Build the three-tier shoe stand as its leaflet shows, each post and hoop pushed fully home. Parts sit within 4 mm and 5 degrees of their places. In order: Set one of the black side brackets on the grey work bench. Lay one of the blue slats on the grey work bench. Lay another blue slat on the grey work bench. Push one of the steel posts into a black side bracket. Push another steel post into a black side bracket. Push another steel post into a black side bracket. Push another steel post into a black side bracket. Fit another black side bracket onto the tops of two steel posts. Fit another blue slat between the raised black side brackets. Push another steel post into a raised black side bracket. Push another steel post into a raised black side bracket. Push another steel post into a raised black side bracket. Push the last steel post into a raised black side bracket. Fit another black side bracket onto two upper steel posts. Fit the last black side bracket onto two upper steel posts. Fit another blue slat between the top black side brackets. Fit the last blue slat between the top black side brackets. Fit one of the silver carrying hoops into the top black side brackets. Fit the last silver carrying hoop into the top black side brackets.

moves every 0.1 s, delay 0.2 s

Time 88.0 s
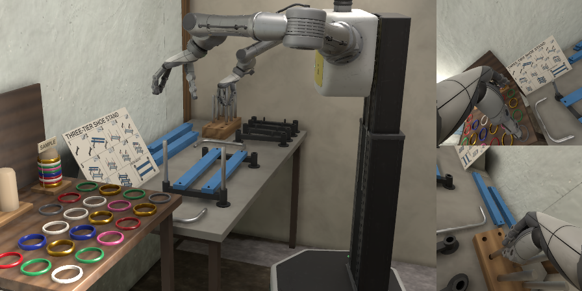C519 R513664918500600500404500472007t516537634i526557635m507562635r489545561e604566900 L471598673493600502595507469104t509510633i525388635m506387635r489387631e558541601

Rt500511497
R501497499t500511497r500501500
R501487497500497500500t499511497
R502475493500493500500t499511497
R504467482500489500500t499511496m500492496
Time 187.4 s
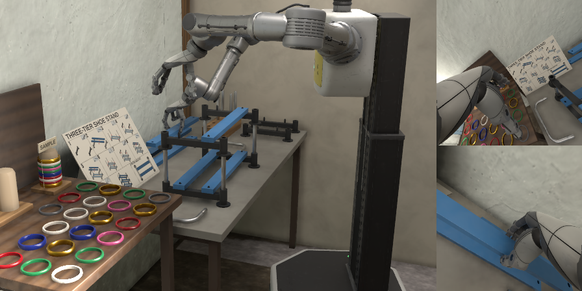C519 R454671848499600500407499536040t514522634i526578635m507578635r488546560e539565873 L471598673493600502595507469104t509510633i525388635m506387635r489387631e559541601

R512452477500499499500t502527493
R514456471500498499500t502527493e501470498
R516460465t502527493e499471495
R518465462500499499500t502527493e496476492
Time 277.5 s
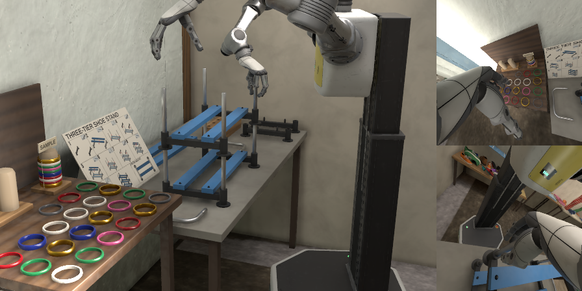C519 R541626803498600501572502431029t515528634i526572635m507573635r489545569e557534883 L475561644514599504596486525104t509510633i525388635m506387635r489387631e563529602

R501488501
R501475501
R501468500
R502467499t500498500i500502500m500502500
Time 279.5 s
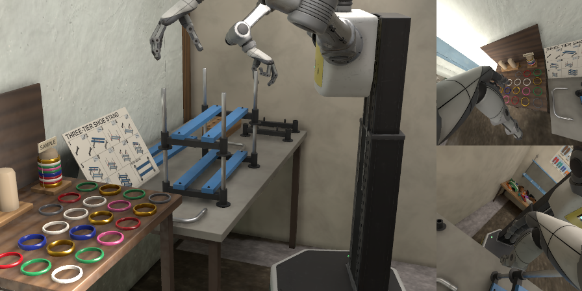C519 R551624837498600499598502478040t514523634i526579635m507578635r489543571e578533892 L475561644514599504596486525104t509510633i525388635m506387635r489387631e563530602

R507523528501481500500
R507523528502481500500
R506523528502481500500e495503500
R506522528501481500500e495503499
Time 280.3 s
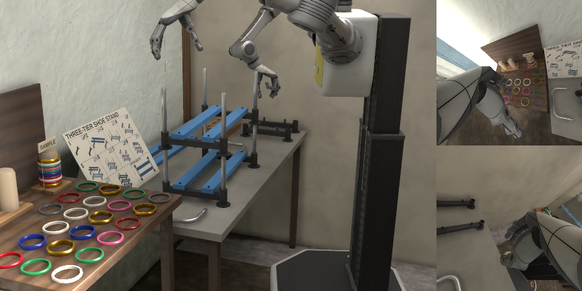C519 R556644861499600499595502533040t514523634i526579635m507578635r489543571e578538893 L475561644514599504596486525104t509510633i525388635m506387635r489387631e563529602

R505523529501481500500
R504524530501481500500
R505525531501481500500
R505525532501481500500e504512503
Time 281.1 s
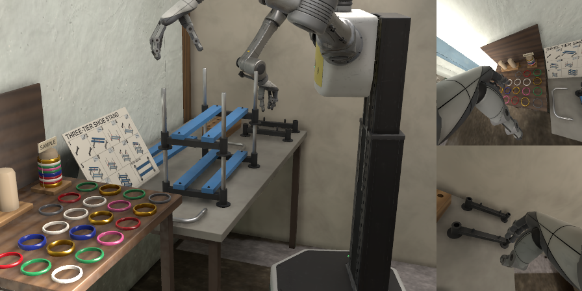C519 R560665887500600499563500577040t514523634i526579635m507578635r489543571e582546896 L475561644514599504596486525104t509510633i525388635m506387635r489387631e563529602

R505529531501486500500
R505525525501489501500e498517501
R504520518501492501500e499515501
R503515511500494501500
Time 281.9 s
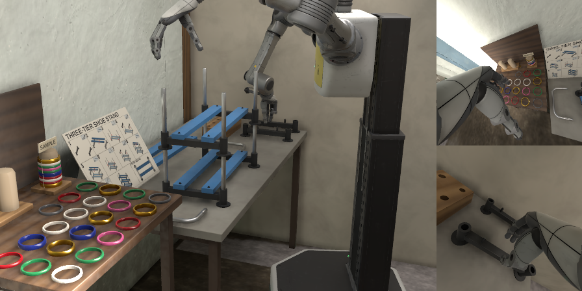C519 R562684906500600499539500592040t514523634i526579635m507578635r489543571e581555896 L475561644514599504596486525104t509510633i525388635m506387635r489387631e563530602

hold
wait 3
R500499499
hold
hold
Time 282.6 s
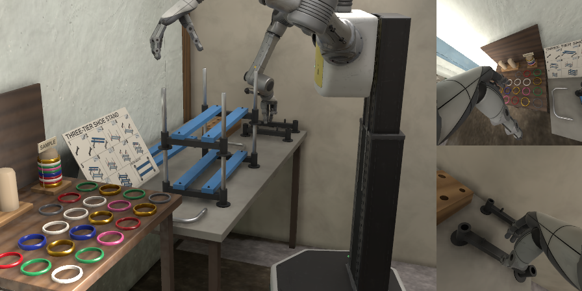C519 R562684906500600500538500592040t514523634i526579635m507578635r489543571e580555896 L475561644514599504596486525104t509510633i525388635m506387635r489387631e563530602

hold
R501510499
R501520499
R500524499
R500523499
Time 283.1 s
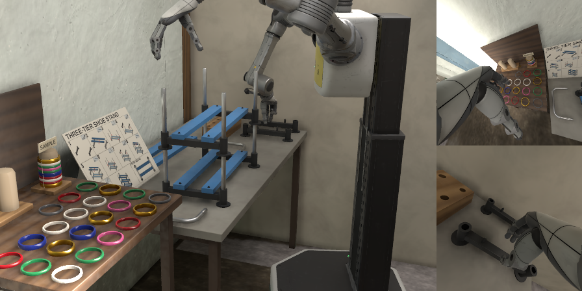C519 R562687905500600500538500592040t514523634i526579635m507578635r489543571e578558896 L475561644514599504596486525104t509510633i525388635m506387635r489387631e563530602

R501519499
R501514499500500501500
R501507499
hold
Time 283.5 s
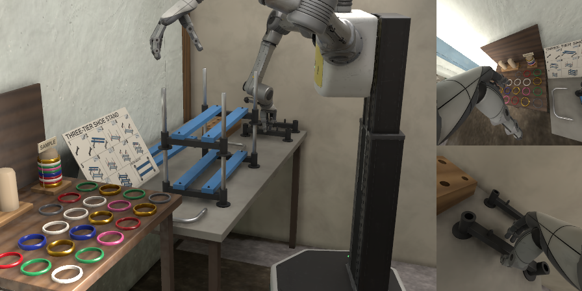C519 R562696905500600500538500592040t514523634i526579635m507578635r489543571e573566894 L475561644514599504596486525104t509510633i525388635m506387635r489387631e563530602

hold
Rt501504500i500497500m500497500
Rt501506500i500495500m500495500
R501500500m500495500
Rt501504500i500495500m500495500
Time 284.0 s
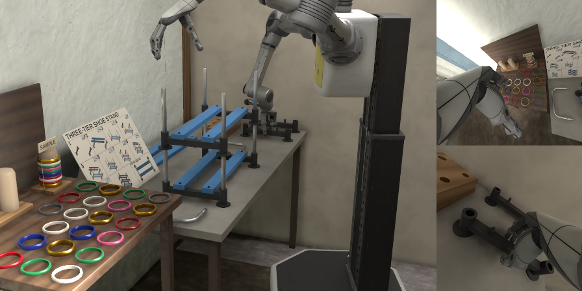C519 R562697905500600500538500592034t515526634i526576635m507575635r489543571e573566894 L475561644514599504596486525104t509510633i525388635m506387635r489387631e563530602

Rt501504500i500495500m500495500
Ri500495500m500495500
Rt501504500i500495500m500495500
Rt501503500i500495500m500495500
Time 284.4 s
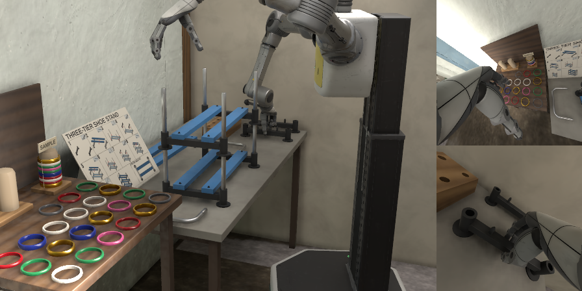C519 R562698905500600500538500592024t515531634i526571635m507570635r489543571e573566894 L475561644514599504596486525104t509510633i525388635m506387635r489387631e563530602

Rt500499500i500495500m499500500
Rt500505499i499498500m499497499
Rt501515496i499495498m499494497r500501498
Rt503524492i498491496m500489495r500500497
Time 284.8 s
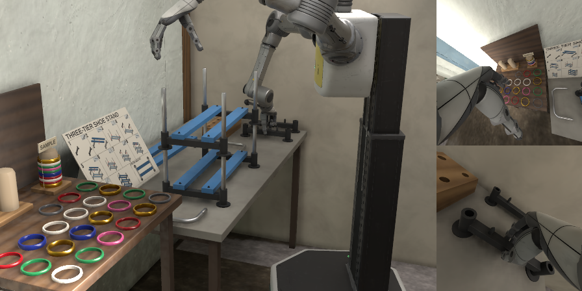C519 R562697905500600500538500592020t515531634i526566636m507567636r489543571e573566894 L475561644514599504596486525104t509510633i525388635m506387635r489387631e563530602

R501496500t502525491i498490496m500489495r500500497
R501489500t502524492i498488496m500488495r500500497
R501485500t502523492r500500497
R501484499t502523492m499488495r500500497
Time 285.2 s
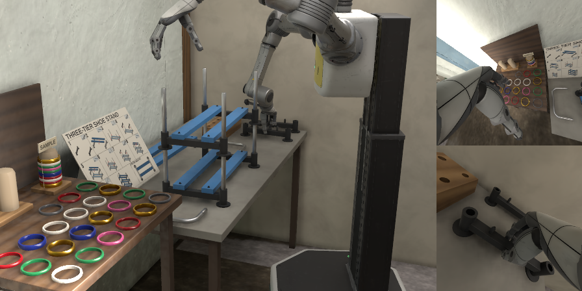C519 R562696905500600500538500592017t516534634i525567635m507566635r489544567e574565895 L475561644514599504596486525104t509510633i525388635m506387635r489387631e563530602

R500488499t502524492r500501497
Rt502524492r500501497
R500498500t502524492r500501497
Rt502523492
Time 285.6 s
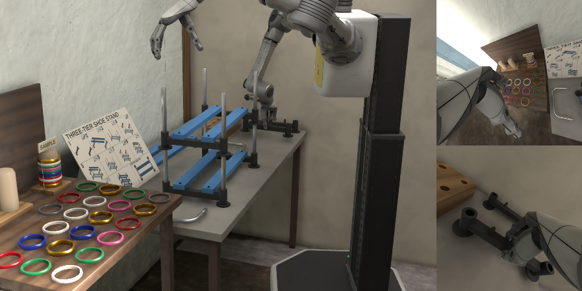C519 R562691905500600500538500592017t516534634i525566635m507566635r489545563e576561895 L475561644514599504596486525104t509510633i525388635m506387635r489387631e563530602

Rt502523492r500501498
R501492499500501500500t502523492
R501479498500503500500t502523492r499502499
R499465497500507500500t502523492
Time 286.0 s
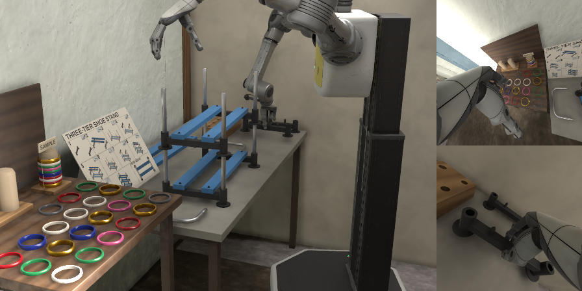C519 R561689905500600500540500592017t516534634i525566635m507566635r489546560e577560896 L475561644514599504596486525104t509510633i525388635m506387635r489387631e563530602

R497455493500510500500t502523492
R495450488499512500500t502523492e519470501
R492449483499513500500t502523492
R489450479500514500500t502523492
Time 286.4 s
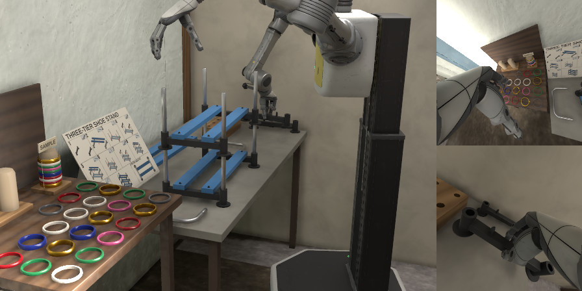C519 R560673902500600500551500586017t516534634i525566635m507566635r488547560e585548897 L475561644514599504596486525104t509510633i525388635m506387635r489387631e563530602

R487453475500516500500t502523492
R485456471499517500500t502523492
R483459467499518499500t502523492
R481462464500519499500t502523492
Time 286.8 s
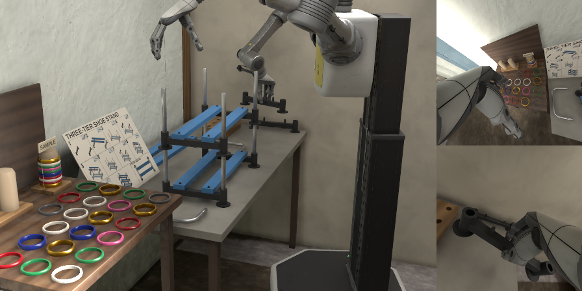C519 R555653892499600500569501572017t516534634i525566635m507566635r488547560e591541896 L475561644514599504596486525104t509510633i525388635m506387635r489387631e563530602

R480465462500519500500t501523492
R480468461499519500500t501523492e477494494
R480471461499519499500t501523492i499489496
R479474461499519499500t501523492
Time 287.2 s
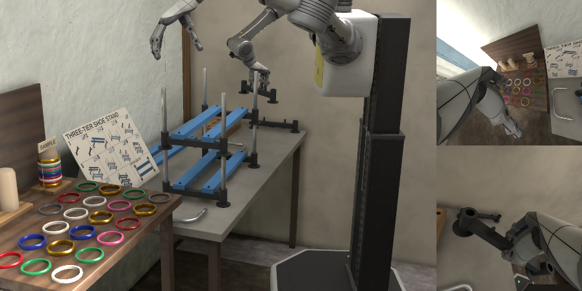C519 R546637876499600500586501551017t516534634i525566635m507566635r488547560e584538895 L475561644514599503596486525104t509510633i525388635m506387635r489387631e563530602

R479477461499519500500t501523492
R480479462499520500500t501523492
R480480462500520500500t501523492
R480482461500519500500t501523492
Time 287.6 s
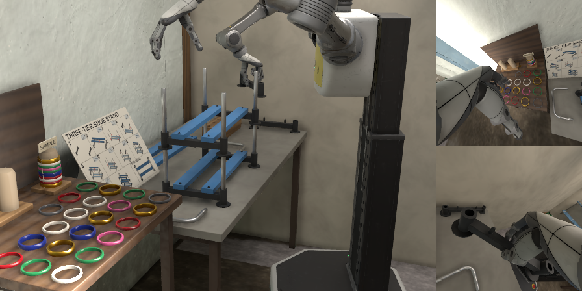C519 R538627860500600500597500524017t516534634i526566635m507566635r488547560e574538892 L475561644514599504596486525104t509510633i525388635m506387635r489387631e563530602

R480484461499519500500t501524492
R480485461499520500500t501524492e476499489
R480485462499520500500t501523492e476498488
R480486462499519501500t501524492e478498488
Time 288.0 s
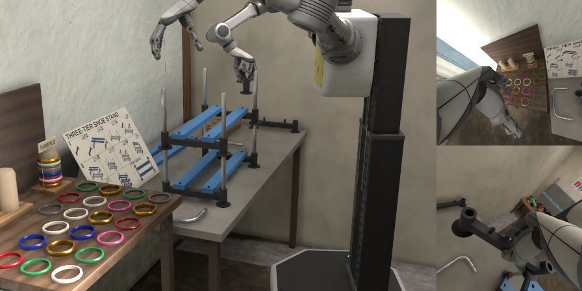C519 R529620844500600501600500496017t516534634i526566635m507566635r488547560e564538887 L475561644514599504596486525104t509510633i525388635m506387635r489387631e563530602

R480487462499519501500t501524492
R480487462499520501500t501524492
R480487461499520500500t501524492
R486490470499515500500t501524491
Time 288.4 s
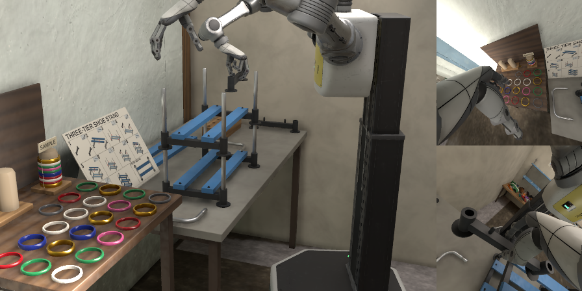C519 R520615828500600501595500468017t516534634i526566635m507566635r488547560e555537883 L475561644514599504596486525104t509510633i525388635m506387635r489387631e563530602

R493494485499508501500t501524491
R499498496t501524491
Rt501523492
Rt501523492
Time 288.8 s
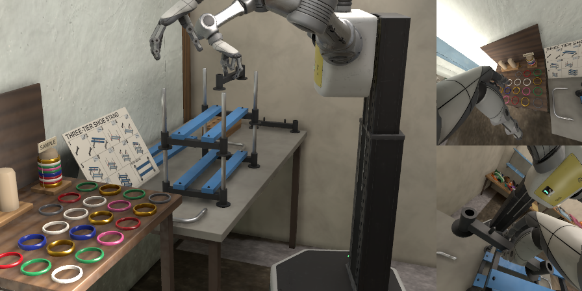C519 R516612820500600500589500455017t516534634i526566635m507567635r488547560e552537880 L475561644514599504596486525104t509510633i525388635m506387635r489387631e563530602

Rt501523492
R499499497500501500500t501523492
R493494484500508500500t501523492
R486489470500515500500t501523492
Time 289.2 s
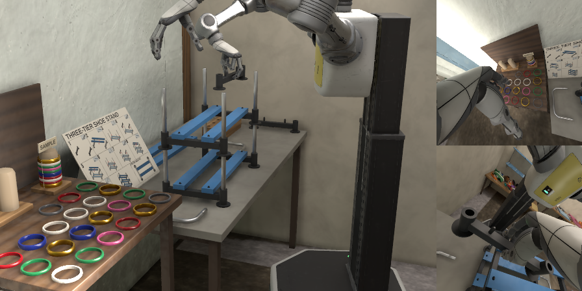C519 R516612819500600500589500455017t516534634i526566635m507567635r488547560e552537880 L475561644514599504596486525104t509510633i525388635m506387635r489387631e563530602

R482487463500518500500t501523492
R481487461499519500500t501523492e482497485
R482487460499520501500t502523492e484494485
R482486460499520501500t502523492
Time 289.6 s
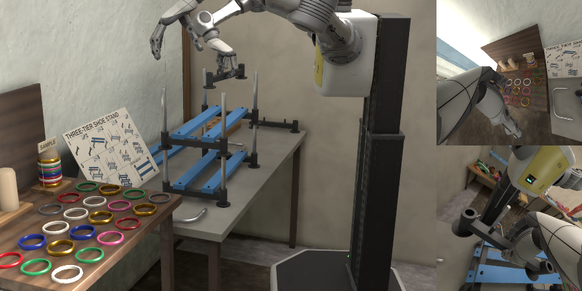C519 R508608805500600500575500434017t516534634i526566635m507567635r488547560e545536875 L475561644514599504596486525104t509510633i525388635m506387635r489387631e563529602

R482486460499519501500t502523492
R482486459499519501500t502523492
R482486458499519501500t502523492
R482486456499520501500t502523492
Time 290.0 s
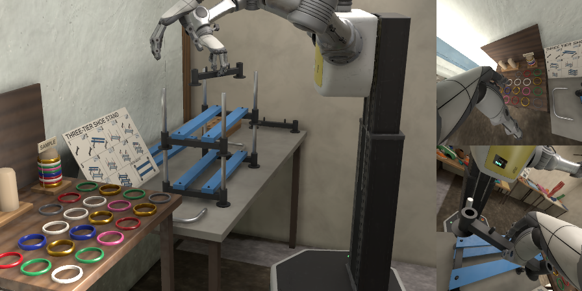C519 R500602787500600500554500416017t516534634i526566635m507567635r488547560e539533868 L475561644514599504596486525104t509510633i525388635m506387635r489387631e563529602

R483486455499520501500t502523492
R483486454499520501500t502523492
R483485452499519501500t502523492e483485469
R484485450499519501500t502523492e484482466
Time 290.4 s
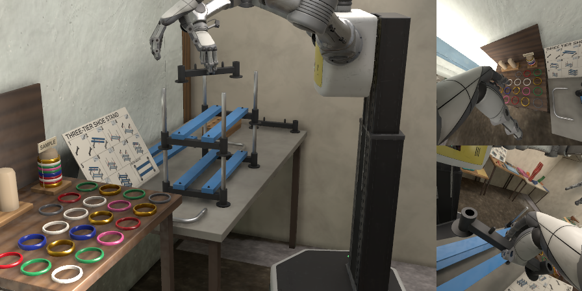C519 R492597768500600500527500404017t516534634i526566635m507567635r488547560e532529858 L475561644514599504596486525104t509510633i525388635m506387635r489387631e563529602

R486486450499518501500t502523492
R488486449499518501500t502523492
R490487448499517501500t502523492
R494488447499516502500t502523492
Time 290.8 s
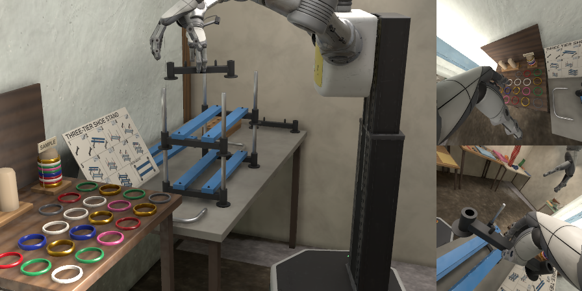C519 R486592746501600500501500400017t516534634i526566635m507567635r488547560e526521842 L475561644514599504596486525104t509510633i525388635m506387635r489387631e563529602

R496491447499515502500t502523492
R497493449499513501500t502523492
R498497455499511501500t502523492
R498501463499509501500t502523492
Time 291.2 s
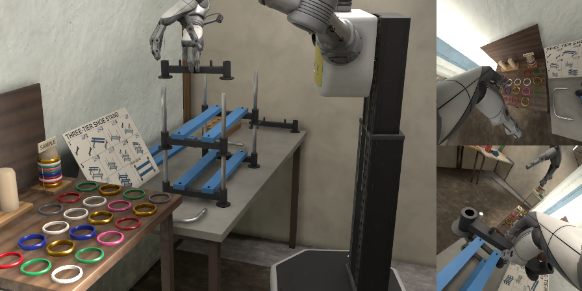C519 R483588724500600500479500402017t516534634i526566635m507567635r488547560e523512822 L475561644514599504596486525104t509510633i525388635m506387635r489387631e563529602

R499505475499506501500t502523492
R500508485500504501500t502523492
R501506494t502523492
R501502498499501501500t502523492
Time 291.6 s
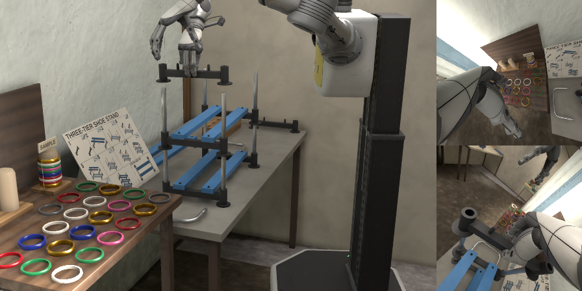C519 R482591711500600500470500405017t516534634i526566635m507567635r488547560e522510809 L475561644514599504596486525104t509510633i525388635m506387635r489387631e563529602

Rt502523492
Rt502523492
Rt502523492
Rt502523492
Rt502523492
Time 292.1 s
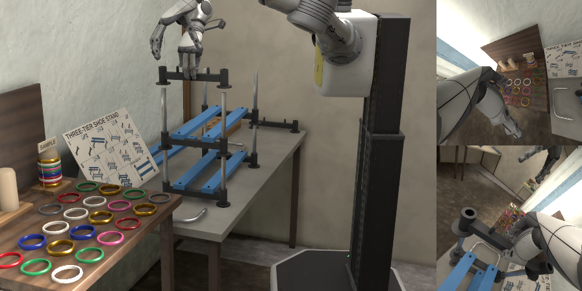C519 R482591710500600499469499405017t516534634i526566635m507567635r488547560e522510809 L475561644514599504596486525104t509510633i525388635m506387635r489387631e563529602

Rt502523492
R502499502t502523492
R502499503t502523492
Rt502523492
Rt502523492
Rt502523492
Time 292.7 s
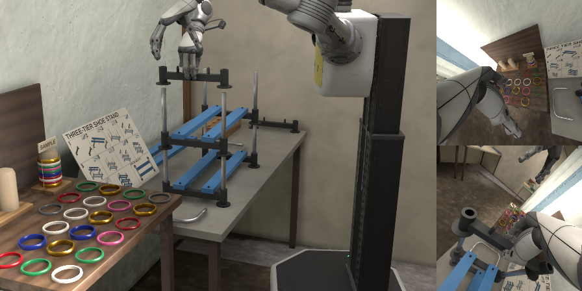C519 R482592711500600499469499405017t516534634i526566635m507567635r488547560e522510809 L475561644514599504596486525104t509510633i525388635m506387635r489387631e563529602

Rt502523492
R501501501t502523492
R501507501501501501500t502523492
R501509501t502523492
R502505501501501501500t502523492
R501501502t502523492
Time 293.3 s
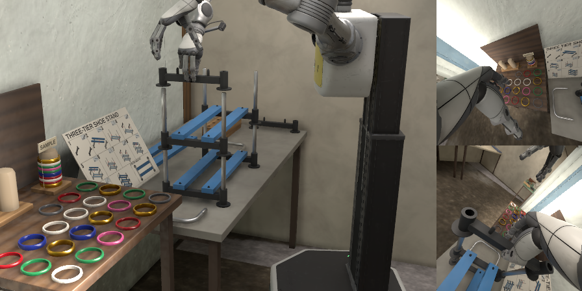C519 R482594711499600500468500405017t516534634i526566635m507567635r488547560e522510808 L475561644514599504596486525104t509510633i525388635m506387635r489387631e563529602

Rt502523492
Rt502523492
Rt502523492
Rt502523492
R502499501t502524492
R502501501499500500500t502524492
R502502501t502524492
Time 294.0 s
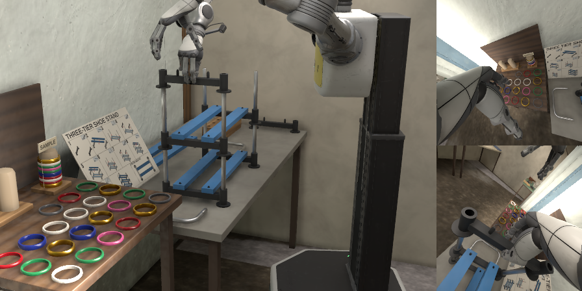C519 R482595711499600501468500405017t516534634i526566635m507567635r488547560e522509807 L475561644514599504596486525104t509510633i525388635m506387635r489387631e563529602

R501502501t502524491
R501502501t502524491
R502502501t502524491
R502502501t502523492
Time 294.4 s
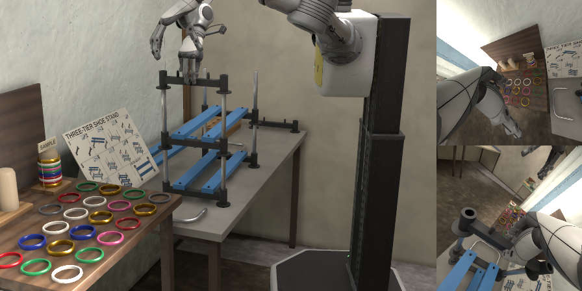C519 R482596711499600500468500405017t516534634i526566635m507567635r488547560e521511808 L475561644514599504596486525104t509510633i525388635m506387635r489387631e563529602

Rt502523492
Rt502523492
Rt502523492
Rt502524492
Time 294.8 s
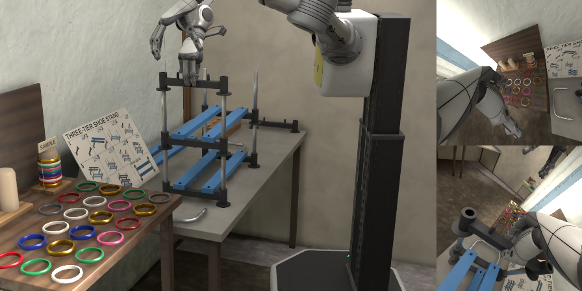C519 R482597711499600500468500405017t516534634i526566635m507567635r488547560e521511807 L475561644514599504596486525104t509510633i525388635m506387635r489387631e563529602

R501501501t502524492
R501504501t502524492
R502507501t502524491
R502508501t502524491
R502509501t502524491
R502508501t502524492
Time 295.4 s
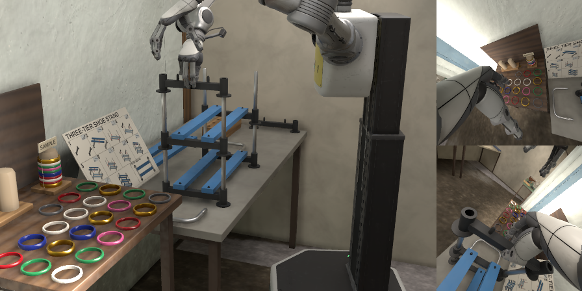C519 R482600711499600500468500405017t516534634i526566635m507567635r488547560e520512807 L475561644514599504596486525104t509510633i525388635m506387635r489387631e563529602

R501506501t502523492
Rt502523492
Rt502524491
Rt502524491
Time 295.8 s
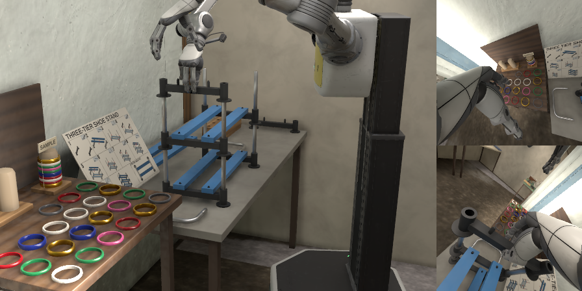C519 R482603711499600500468500405017t516534634i526566635m507567635r488547560e519514807 L475561644514599504596486525104t509510633i525388635m506387635r489387631e563529602

Rt502524492
Rt501512497i499494499m499494498
Rt500499500i500499500m500499500
Ri500501500m500501500
hold
Rt500501500i500501500m500501500
Rt500500499i500501500m500501500
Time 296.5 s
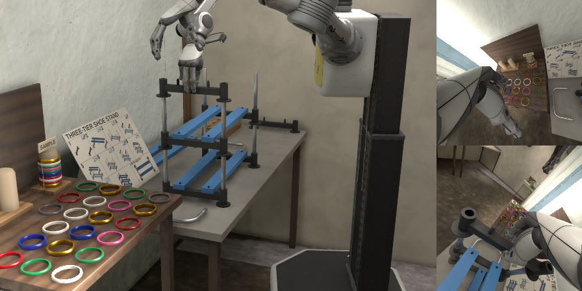C519 R482603711499600500468500405020t515532634i526567635m507568636r488547560e519514807 L475561644514599504596486525104t509510633i525388635m506387635r489387631e563529602

R502500501t499496500i500505500m500506500
Rt499492500i500509500m500510500r500498505
Rm500508500r500499505
Ri499504500m500503500r501499506
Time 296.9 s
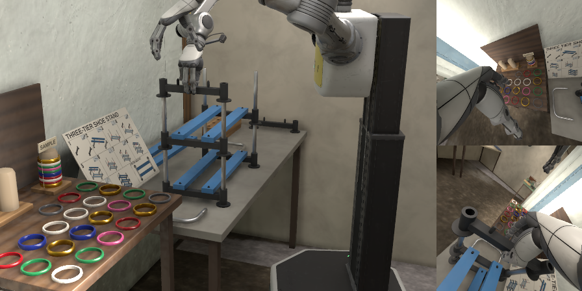C519 R482603711499600500468500405030t515528634i526573635m507574636r488546561e519514807 L475561644514599504596486525104t509510633i525388635m506387635r489387631e563529602

Rt500499500r501499505
Rr500499505
Rr500498504
hold
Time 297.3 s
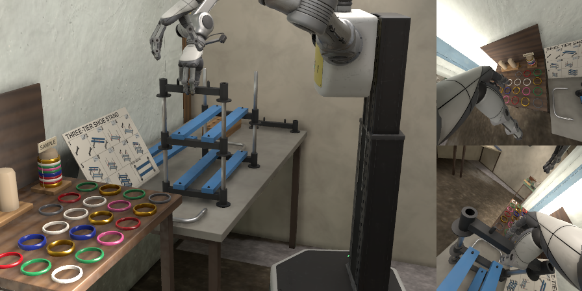C519 R482603711499600500468500405037t514524634i525577635m507577636r489545569e519514807 L475561644514599504596486525104t509510633i525388635m506387635r489387631e563529602

hold
R501487501
R502475503
R504469510500498500500
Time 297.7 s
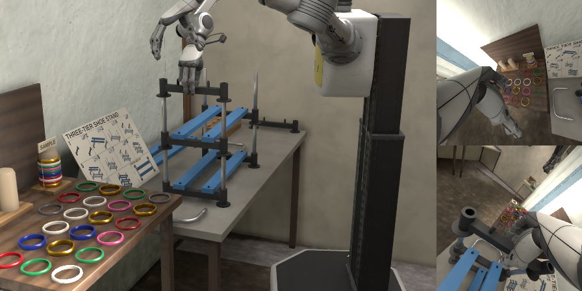C519 R482602711499600500468500405037t514524634i525577635m507577636r489543571e520513807 L475561644514599504596486525104t509510633i525388635m506387635r489387631e563529602

R507472520500496500500t500499500i500501500m500501500
R510485536500493500500m500502500
R513499548500490500500i500501500
R514507553500487499500
